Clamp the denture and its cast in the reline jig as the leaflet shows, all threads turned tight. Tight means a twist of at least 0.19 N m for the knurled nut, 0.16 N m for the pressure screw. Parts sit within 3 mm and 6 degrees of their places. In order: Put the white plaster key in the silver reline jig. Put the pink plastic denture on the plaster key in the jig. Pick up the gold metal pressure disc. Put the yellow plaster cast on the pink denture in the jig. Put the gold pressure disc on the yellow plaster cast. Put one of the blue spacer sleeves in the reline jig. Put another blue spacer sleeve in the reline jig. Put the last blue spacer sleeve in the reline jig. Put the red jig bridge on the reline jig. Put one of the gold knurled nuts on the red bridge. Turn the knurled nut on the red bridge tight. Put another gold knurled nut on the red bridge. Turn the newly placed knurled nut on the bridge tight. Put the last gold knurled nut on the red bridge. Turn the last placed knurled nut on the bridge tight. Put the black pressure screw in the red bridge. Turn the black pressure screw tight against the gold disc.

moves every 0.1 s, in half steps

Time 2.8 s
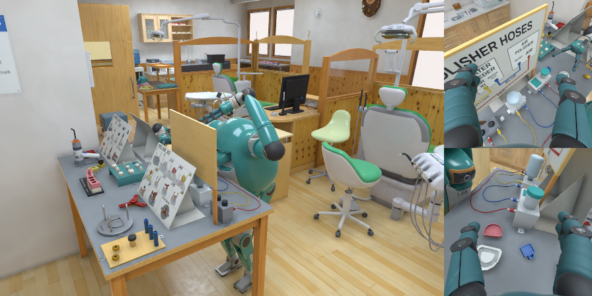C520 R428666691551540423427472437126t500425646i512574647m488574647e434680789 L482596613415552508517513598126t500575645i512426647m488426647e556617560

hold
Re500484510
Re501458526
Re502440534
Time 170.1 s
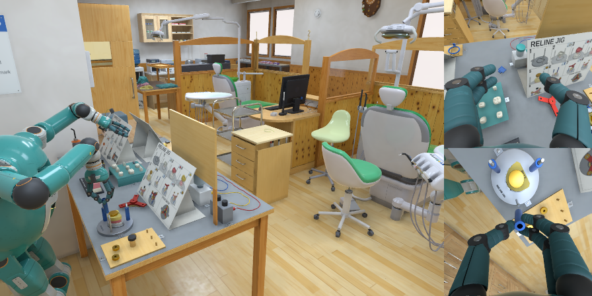C520 R376658531506600502600494504005t500488645i512513646m488508646e356609457 L373622647580557516523495403073t500546645i512455647m488456647e287604700

hold
hold
R504508509499500504500
R506516519497500507500
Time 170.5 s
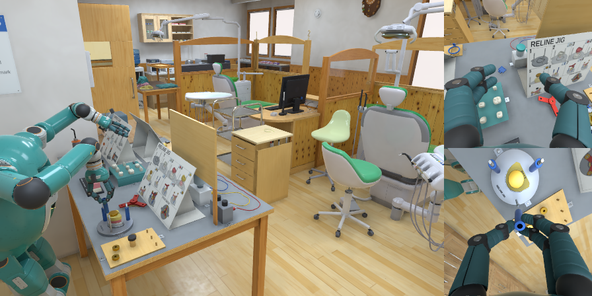C520 R377658531505600502600495504005t500488645i512513646m488508646e357610458 L373622647580557516524495403073t500546645i512455647m488456647e287604700

R506520519497500505500
R502518510
R500510502
hold
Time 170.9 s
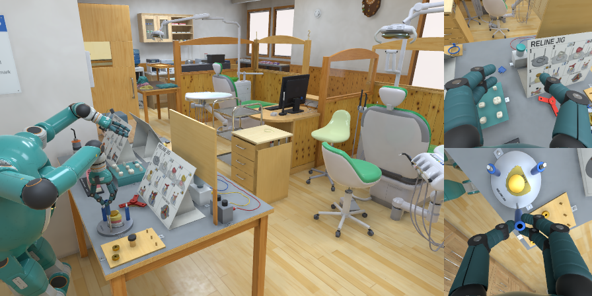C520 R377662534503600500600497504005t500488645i512513646m488508646e359612461 L373622647580557516523495403073t500546645i512455647m488456647e287604700

hold
hold
hold
R498504500
R498508500
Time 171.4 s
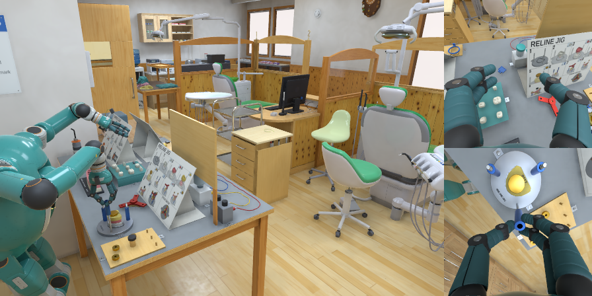C520 R377662534503600501600497504005t500488645i512513646m488508646e359612461 L373622647580557516523495403073t500546645i512455647m488456647e287604700

R500508500
R500508500
R500508500
R498508500
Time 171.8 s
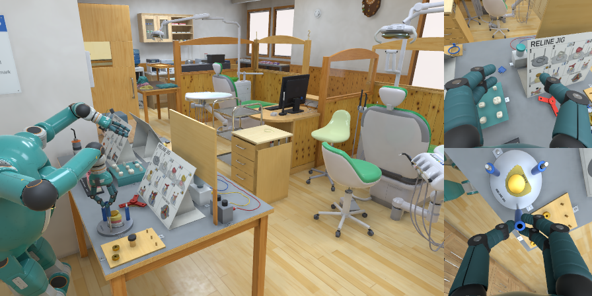C520 R377664534503600501600497504005t500488645i512513646m488508646e359613461 L373622647580557516524495403073t500546645i512455647m488456647e287604700

hold
R500502500
hold
hold
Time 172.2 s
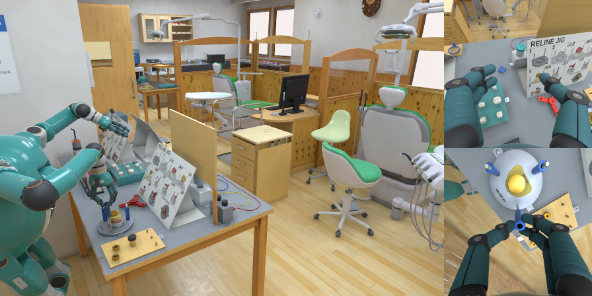C520 R377664534503600501600497504005t500488645i512513646m488508646e359614461 L373622647580557516524495403073t500546645i512455647m488456647e287604700

R500516500
R500534500
R500552500
R500560500
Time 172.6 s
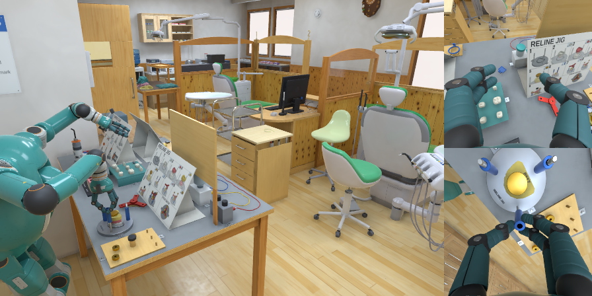C520 R377673534503600500600497504005t500488645i512513646m488508646e359617461 L373622647580557516523495403073t500546645i512455647m488456647e287604700

R500560502
R498554502
R498540502
R496526503
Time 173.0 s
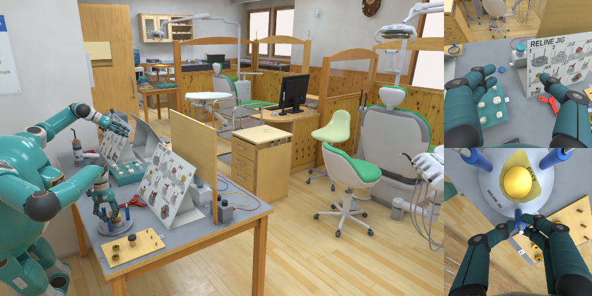C520 R378683533503600500600497504005t500488645i512513646m488508646e360622461 L373622647580557516523495403073t500546645i512455647m488456647e287604700

hold
hold
R498502502500498502500
hold
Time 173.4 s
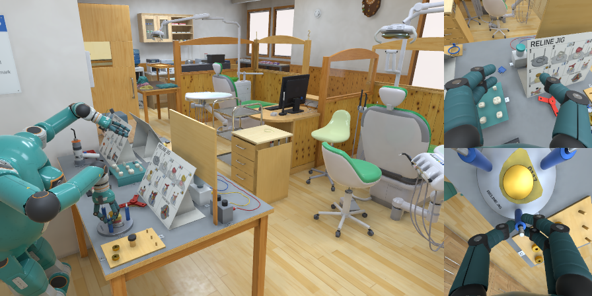C520 R378684534503600500600497505005t500488645i512513646m488509646e360623461 L373622647580557516524495403073t500546645i512455647m488456647e287604700

hold
R500500500500500500500
hold
hold
hold
R500500500
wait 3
Rt500511496i500486494
Rt500505498i500493497m500497499
Rt500500499i500500501m500501500
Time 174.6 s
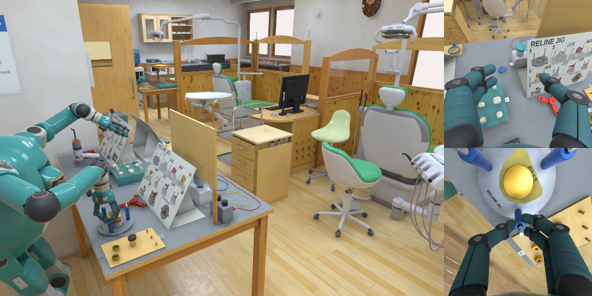C520 R378684533503600500600497505006t500488645i512514646m488509646e359623461 L373622647580557516523495403073t500546645i512455647m488456647e287604700

Rt500499500i500502500m500502500
Rt500497500i500503500m500503500
Rt500496500i500503499m500504500
Rt500493500i500506500m500510500
Ri500506500m500511500
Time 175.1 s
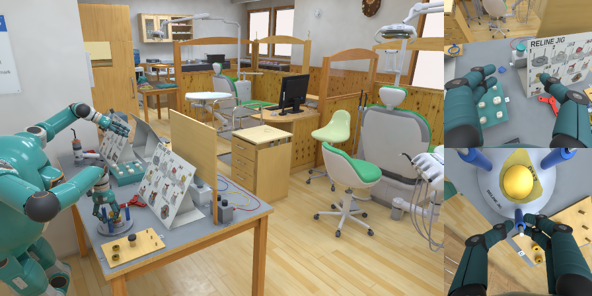C520 R378684533503600500600497505015t500483645i512518646m488513646e359623461 L373622647580557516524495403073t500546645i512455647m488456647e287604700

Ri500503501m500507500
Ri500500501
hold
R500486500t500499501
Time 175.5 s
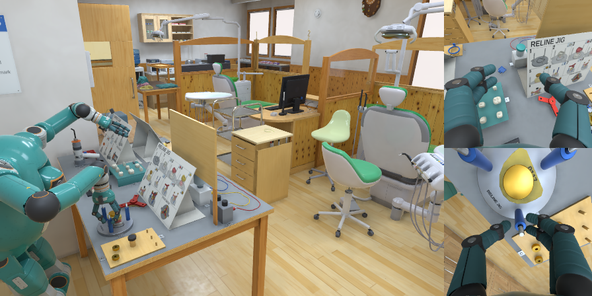C520 R378684533503600500600497505024t500479645i512521647m488520646e359623461 L373622647580557516524495403073t500546645i512455647m488456647e287604700

R498466502
R498438509500504500500
R501414516500508500500
R504426542502522500500
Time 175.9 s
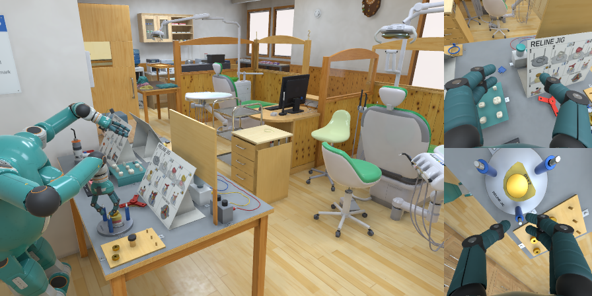C520 R378671535503600500600497502024t500479646i512520647m488520646e361618462 L373622647580557516524495403073t500546645i512455647m488456647e287604700

R506464576502540502500
R508502598501552504500
R509524604502554502500
R507534602502554500500e536520597
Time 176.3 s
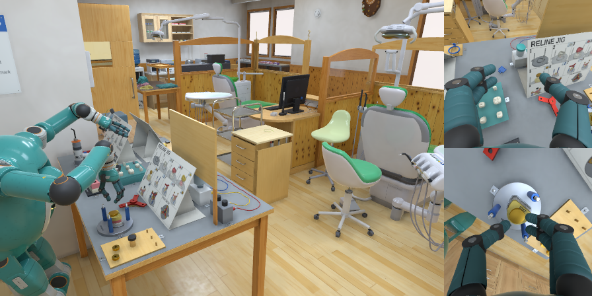C520 R379668552501600500596499473024t500479646i512520647m488520646e370620481 L373622647580557517524495403073t500546645i512455647m488456647e287604700

R507536602502554500500e528518599
R507536602502554500500e522520600
R507536602502556502500
R507532594502550502500
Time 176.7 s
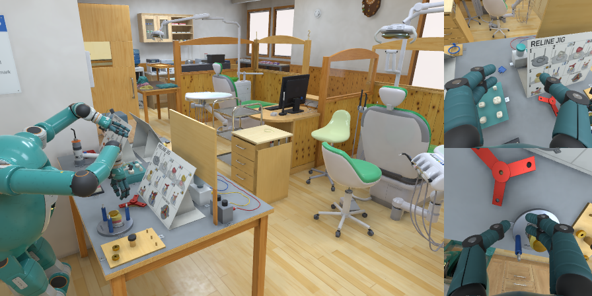C520 R380676574501600500577499437024t500479646i512520647m488520646e375624503 L373622647580557516524495403073t500546645i512455647m488456647e287604700

R507526580502542500500
R505520558502530498500
R503514536502520498500
R502506520502512500500
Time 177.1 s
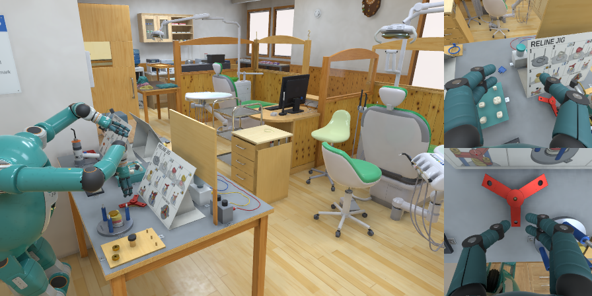C520 R381682590500600499555499417024t500479646i512520647m488520646e375627516 L373622647580557516524495403073t500546645i512455647m488456647e287604700

hold
R500500502
hold
hold
R498518498t500496500i500505500m500505500
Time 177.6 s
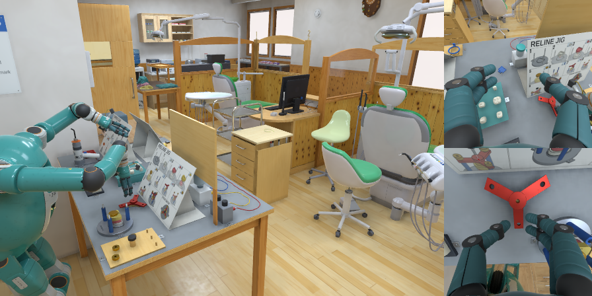C520 R381682591500600500553500415024t500479646i512520647m488520646e375627517 L373622647580557516523495403073t500546645i512455647m488456647e287604700

R495538497t500493500i500507500m500507500
R495556497
R498562498
R500554498
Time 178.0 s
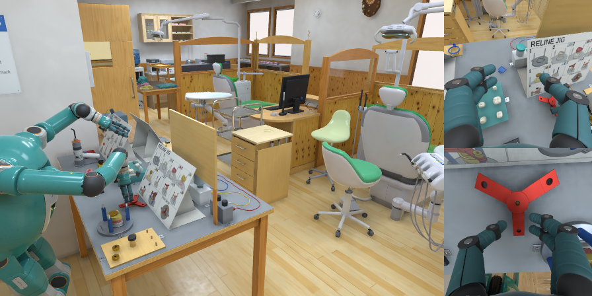C520 R381693590500600500553500415037t500472646i512527647m488527646e374634516 L373622647580557516524495403073t500546645i512455647m488456647e287604700

R500534500e498512498
R500516500
hold
hold
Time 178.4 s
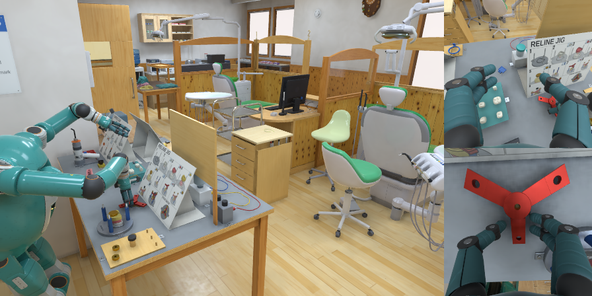C520 R380698590500600500553500415038t500472646i512527647m488527646e374635516 L373622647580557516524495403073t500546645i512455647m488456647e287604700

hold
Rt500505500i500495500m500496500
Rt500513500i500487500m500488500
Rt500513500
Rt500508500i500492500m500488500
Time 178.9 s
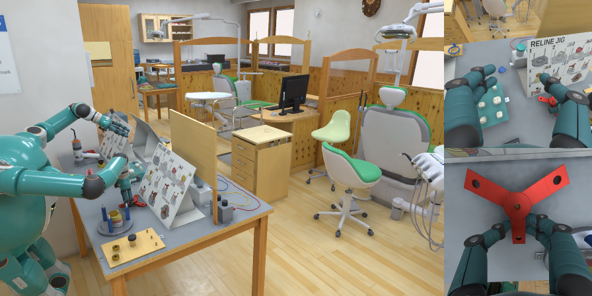C520 R381698590500600500553500415020t500481646i512519648m488519647e374635516 L373622647580557516523495403073t500546645i512455647m488456647e287604700

Rt500502499i500497499m500499500
Rt500510496i500492497m500495498
Rt500518492i500486494m500489495
Rt500524489i500482492m500484493
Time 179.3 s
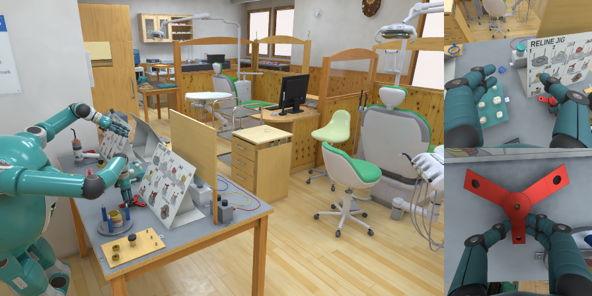C520 R381698590500600500553500415018t500482646i512518647m488518647e374635516 L373622647580557516523495403073t500546645i512455647m488456647e287604700

R500498500
R500482500i500482493m500484494
R500464500
R499440494500498500500
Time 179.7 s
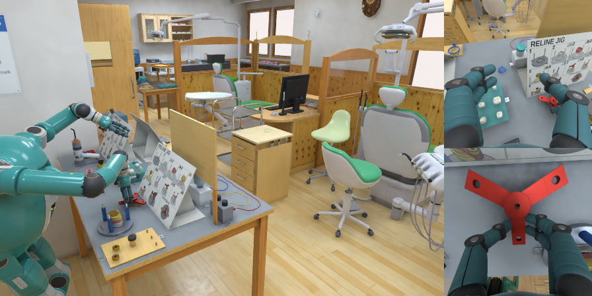C520 R381692590500600500553500415018t500482646i512518647m488517646e374634516 L373622647580557516523495403073t500546645i512455647m488456647e287604700

R497422484500494500500
R495414464500486500500
R493420442500476500500
R492432424500468500500
